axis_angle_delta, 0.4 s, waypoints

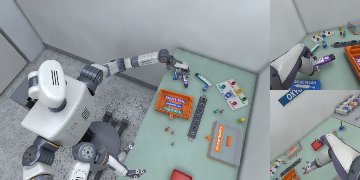R 457 -53 346, 50 70 -50, 71 -67 -22, 96, tips 15 -12 123, 21 106 124, 4 106 125, -13 107 122, -28 104 102. L 523 602 60, 41 -21 -89, -84 -46 -28, 12, tips 15 -27 124, 15 -64 125, 6 -43 65, -10 -41 57, -21 -40 52. Base. Camera 508 -142 1171, -21 41 -89, 91 41 -2

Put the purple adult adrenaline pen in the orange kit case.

right position: 0.0 0.0 0.0
left position: -0.1 -6.1 1.8; rotation: 0.04 -0.12 0.99 26.8; gripper: 0.0; thumb: 0.2 -2.0 -0.6; index: 0.3 1.8 -0.6; middle: 0.0 -0.1 -0.1; ring: -0.1 -0.3 -0.2; little: 0.0 -0.1 -0.1
